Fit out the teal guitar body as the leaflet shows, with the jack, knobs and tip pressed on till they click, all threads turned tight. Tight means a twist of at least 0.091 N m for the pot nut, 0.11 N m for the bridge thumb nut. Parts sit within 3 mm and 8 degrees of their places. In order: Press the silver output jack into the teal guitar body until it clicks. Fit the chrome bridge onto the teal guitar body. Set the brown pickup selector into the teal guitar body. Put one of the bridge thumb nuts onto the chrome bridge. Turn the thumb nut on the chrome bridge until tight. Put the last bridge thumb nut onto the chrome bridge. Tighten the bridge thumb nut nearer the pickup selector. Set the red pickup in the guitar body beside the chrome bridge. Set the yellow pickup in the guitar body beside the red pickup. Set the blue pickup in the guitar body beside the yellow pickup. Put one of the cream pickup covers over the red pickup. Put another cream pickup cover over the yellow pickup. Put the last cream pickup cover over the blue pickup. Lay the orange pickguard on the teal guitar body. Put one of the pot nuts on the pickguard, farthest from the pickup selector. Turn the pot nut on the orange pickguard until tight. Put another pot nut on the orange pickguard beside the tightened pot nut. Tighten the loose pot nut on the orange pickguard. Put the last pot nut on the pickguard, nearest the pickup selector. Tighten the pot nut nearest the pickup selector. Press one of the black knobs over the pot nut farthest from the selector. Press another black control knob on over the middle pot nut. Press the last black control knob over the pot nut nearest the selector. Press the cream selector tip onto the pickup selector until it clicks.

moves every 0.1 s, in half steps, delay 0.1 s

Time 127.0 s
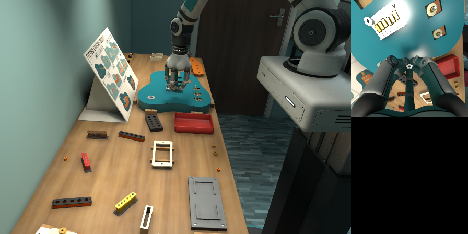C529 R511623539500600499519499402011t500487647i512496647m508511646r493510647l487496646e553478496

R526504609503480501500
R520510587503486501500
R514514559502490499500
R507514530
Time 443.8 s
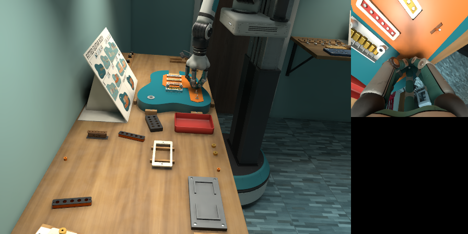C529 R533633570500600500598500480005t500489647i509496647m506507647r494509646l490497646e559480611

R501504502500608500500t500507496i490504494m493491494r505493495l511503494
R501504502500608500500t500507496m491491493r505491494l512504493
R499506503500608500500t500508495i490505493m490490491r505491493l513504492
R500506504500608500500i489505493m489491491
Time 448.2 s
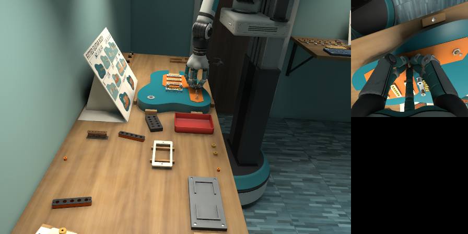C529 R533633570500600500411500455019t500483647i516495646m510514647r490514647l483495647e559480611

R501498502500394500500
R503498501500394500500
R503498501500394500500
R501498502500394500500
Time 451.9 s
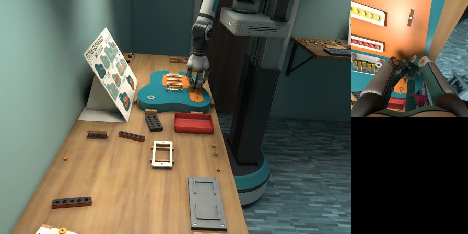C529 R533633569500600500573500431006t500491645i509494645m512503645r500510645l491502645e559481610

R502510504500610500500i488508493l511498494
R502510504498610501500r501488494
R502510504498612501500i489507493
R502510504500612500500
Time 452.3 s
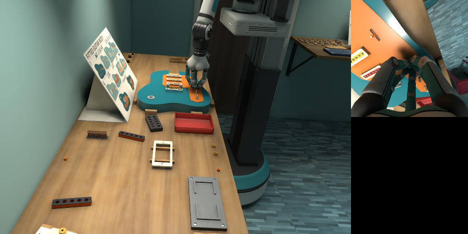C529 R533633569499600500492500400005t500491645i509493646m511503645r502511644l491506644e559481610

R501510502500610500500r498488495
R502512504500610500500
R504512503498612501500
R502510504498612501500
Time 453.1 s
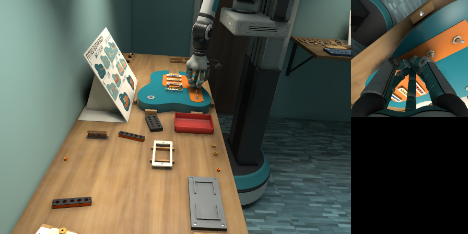C529 R533633570500600500400500501004t500491645i509494645m510504645r501510644l491505644e559481611

R501510502498612501500t500508496m489493493
R501510502500610500500i487506492
R501510502500610500500
R498512501500610500500
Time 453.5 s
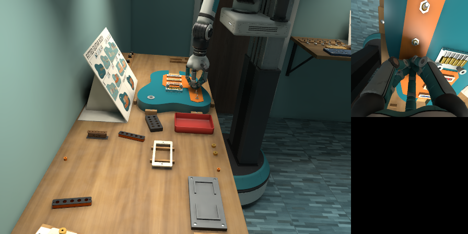C529 R533633570499600500439500579004t500491645i510494646m509505645r500510645l491504645e559481610

R498512501500606500500t500507496i488505493m490493493r502489494l511496494
R499510503500572500500i490505494m491494494r501489494
R501510502t500506496i491505494l511494495
Rt500506497
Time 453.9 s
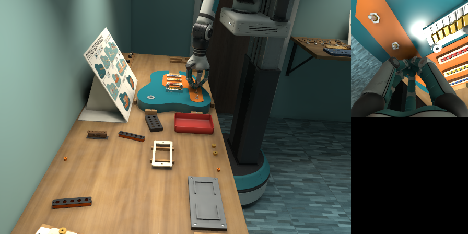C529 R533633569499600500493500600004t500491645i508495645m509505645r501511645l490506644e559481610

Rt500507496m490493493l512494494
R501498502t500508496i488505493m489492492r502486493l514495493
hold
R498500501
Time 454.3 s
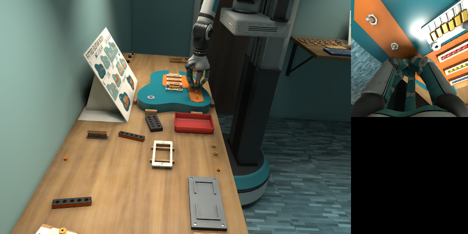C529 R533633570500600501495499600004t500491645i509495645m509505645r499511645l489504645e559481611

hold
R501498502i488506492
hold
Rt500508495i489506492r502487493
Rm488492492l514496493
Ri490506492m487492492
Rt500505496i493505494m489494494r501490494l510499494
Rt500496499i503502498m494502498r495498498l500497498
Rt500487501i515499501m500512501r488508501l488493501
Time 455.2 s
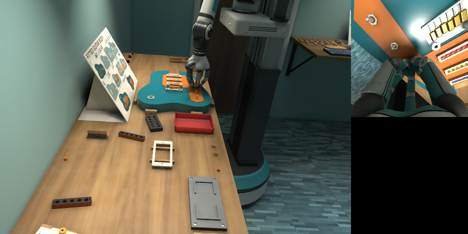C529 R533633570500600501495499600005t500490645i509495645m509505645r499510645l489504645e559481611

Rt500484501i519497502m502515501r486510502l485492502
Rr489508502l488493502
Ri508498501m504507501r494505501l494494501
Ri502499501r498502501
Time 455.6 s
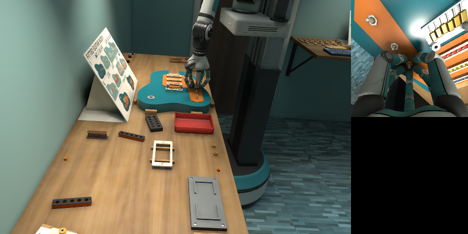C529 R533633569500600501495499600032t500475646i526493646m509518646r485519646l476495646e559481611

Rt500500501m502501500r500501500l500499500
R502490504i498500500m502500500r501500500
R501476502i498500500m502500500
R486462519t500501500
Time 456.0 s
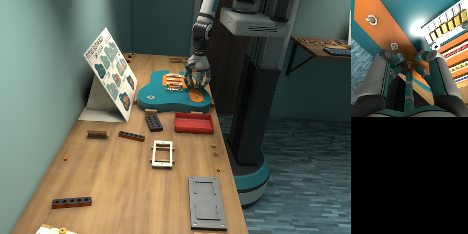C529 R533633570500600501495499600035t500474647i527492647m512520646r484520647l475492646e560480611

R461454549i499500500m501500500
R437460576i499500500m501500500
R420476592r501500500l501500500
R415490599500502500500i499500500m501500500
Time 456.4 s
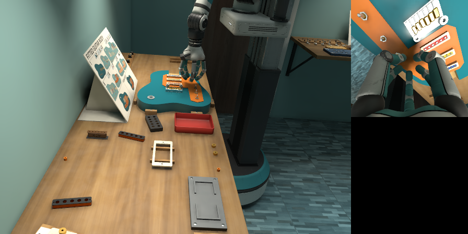C529 R523624581500600500495500600034t500475647i525492647m513520646r484520647l475492646e555473622

R413496600i499500500
R414498602
R414498602
R416498601
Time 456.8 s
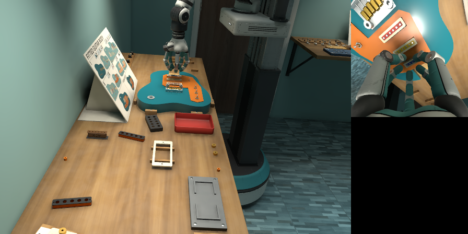C529 R504623602500600500496500600034t500475647i524492647m514520646r485520647l476493646e545473634

R416498601
R414498602
R413498600
R413498600
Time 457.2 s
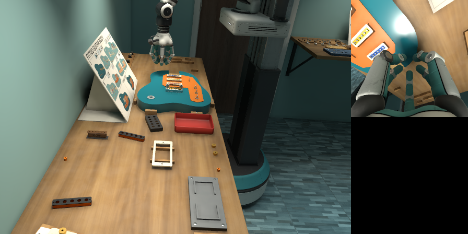C529 R488623620500600500496500600034t500475647i524492647m514520646r485520647l476493646e538475643

R414498602
R414498602
R416498601
R415498599
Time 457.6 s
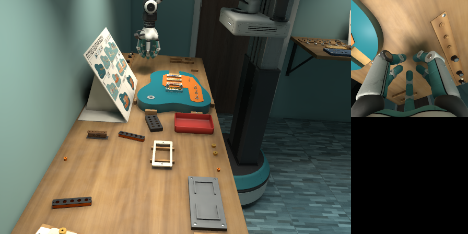C529 R466623644500600500496500600034t500475647i524492647m514520646r485520647l476493646e528481658

R413500600
R419508597
R425520589
R443528567
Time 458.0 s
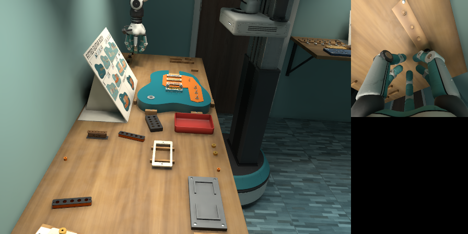C529 R448625664500600500496500600034t500475647i524493647m514520646r485520647l476493646e520492668

R467534541
R487528518
R497514506
hold
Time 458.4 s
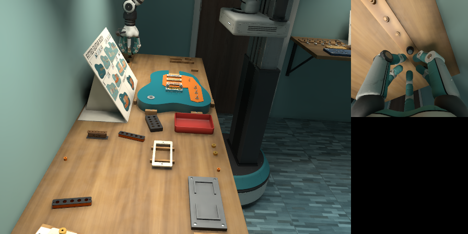C529 R442631672500600500496500600034t500475647i524492647m514520646r485520647l476493646e516498671

hold
hold
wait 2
R502498499
hold
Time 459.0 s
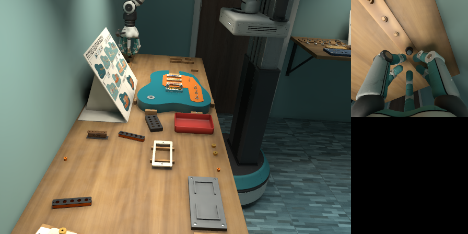C529 R441631672500600500496500600034t500475647i524492647m514520646r485520647l476493646e516498671

hold
hold
R496512493
R491524487
R491538484
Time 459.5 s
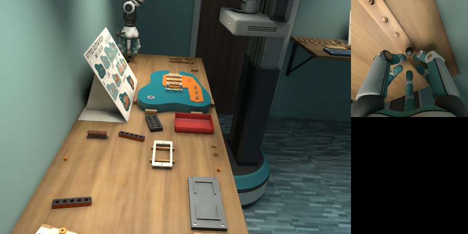C529 R441633671500600500496500600034t500475647i524492647m514520646r485520647l476493646e515501670

R492540486
R498536492
R499524498
hold
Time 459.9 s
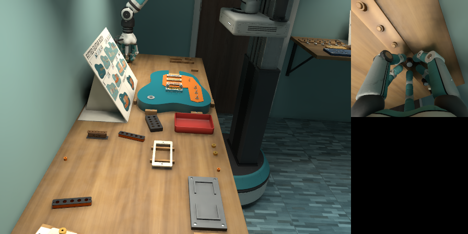C529 R439640668500600500496500600034t500475647i524493647m514520646r485520647l476493646e513506669

hold
hold
hold
Rt500502500i498500500m499499500r501499500l501500500
Rt500505500i495501500m497496500r503496500l504501500
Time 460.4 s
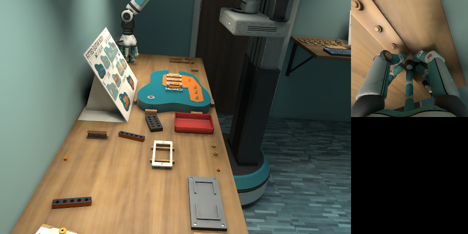C529 R439642668500600500496500600034t500475647i524492647m514520646r485520647l476493646e512508669

Rt500505500r503496500
Rt500505500i495502500m497496500r503496500l504501500
Rt500505500i495502500m497496500r503496500l505501500
Rt500505500i495502500m497496500r503496500l505501500
